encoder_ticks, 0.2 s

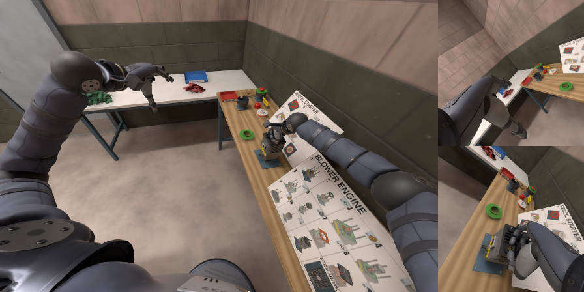R joints 73 20 -80 62 54 -54 34, 719 -98 1032, 0 -1 -100, 97 23 0, 5, tips 16 32 106, 21 60 108, 7 45 70, -10 41 62, -22 41 56. L joints 37 66 -3 128 57 -77 33, 518 330 1326, 47 -5 -88, -88 8 -47, 96, tips 15 13 123, 24 -106 124, 6 -106 126, -10 -40 66, -22 -39 60. Torso joints 844. Base. Camera 127 22 1556, 66 19 -72, 27 -96 0
2880,2280,1135,2750,2662,1434,2440,5,16,32,106,21,60,108,7,45,70,-10,41,62,-22,41,56,2466,2800,2016,3503,2693,1175,2425,96,15,13,123,24,-106,124,6,-106,126,-10,-40,66,-22,-39,60,844,0,0,2048

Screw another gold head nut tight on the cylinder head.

2880,2280,1135,2750,2662,1434,2441,1,8,34,106,28,57,108,7,45,70,-10,41,62,-22,41,56,2465,2800,2017,3503,2693,1175,2425,96,15,13,123,24,-106,124,6,-106,126,-10,-40,65,-21,-39,59,844,0,0,2048
